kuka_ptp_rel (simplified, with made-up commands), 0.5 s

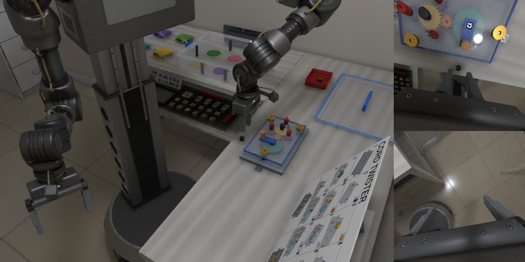R joints -12 -2 23 127 7 -100 -29, 333 -403 95, 23 -12 -97, -1 -99 12, 110. L joints 68 32 -113 120 -68 -33 14, 330 219 72, 0 0 -100, 33 -94 0, 30. Torso joints 867. Base. Camera 954 -413 789, -63 44 -64, 60 80 -4

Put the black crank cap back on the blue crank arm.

R: PTP_REL {A1 0.09, A2 -0.05, A3 0.14, A4 -0.08, A5 0.08, A6 -0.01, A7 -0.23}
L: PTP_REL {A1 -3.79, A2 0.08, A3 1.36, A4 -2.86, A5 1.09, A6 -2.01, A7 -3.34}
